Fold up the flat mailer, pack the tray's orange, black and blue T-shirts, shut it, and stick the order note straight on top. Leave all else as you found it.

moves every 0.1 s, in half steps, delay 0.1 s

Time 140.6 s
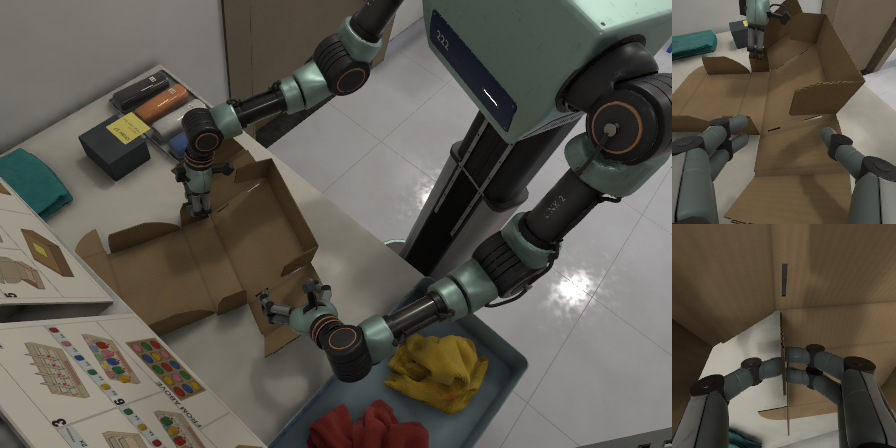C559 R446755408484597480548490413000t500492628i512507630m488507630e525676453 L505737351457559569588510546079t500549645i512452646m488452646e597681347

L493550522
L496550523
L502548523
L512548519
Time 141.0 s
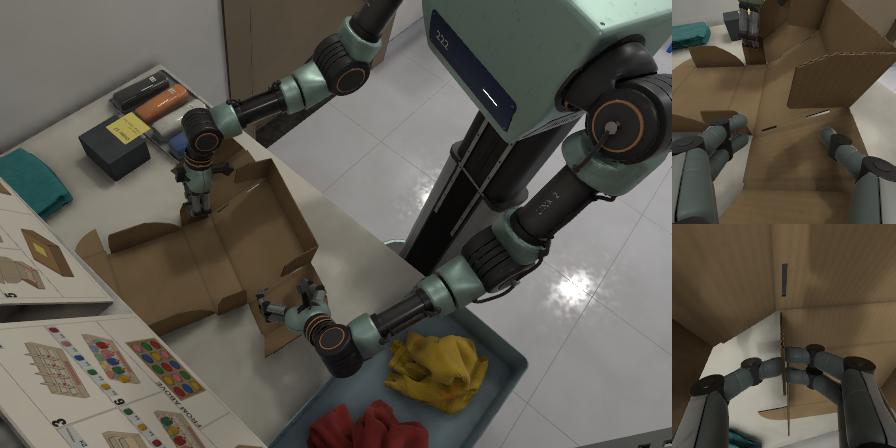C559 R446755408484597480548490413000t500492628i512507630m488507630e525676453 L504748355458559569588509546079t500549645i512452646m488452646e593680349

L517548515
L518548512
L515550511
L513550510t500501500
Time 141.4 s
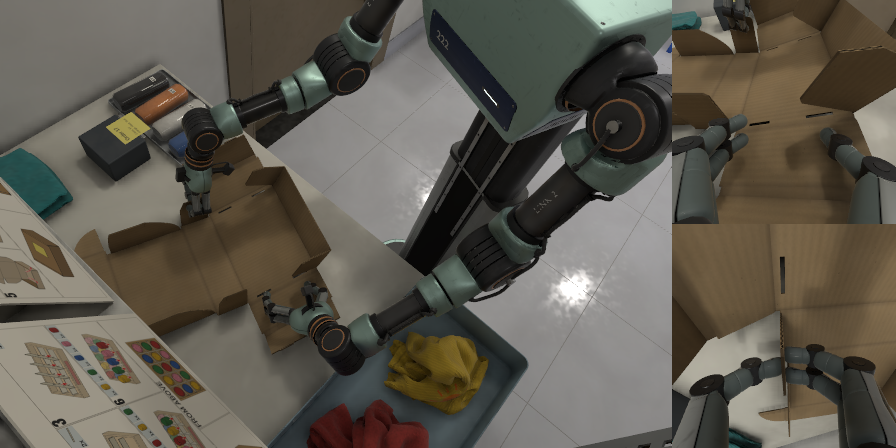C559 R446755408484597480548490413000t500492628i512507630m488507630e525676453 L507758358457559569588510546079t500549645i512452646m488452646e590680349

L507538508
L504522505
L503514501
L503514501
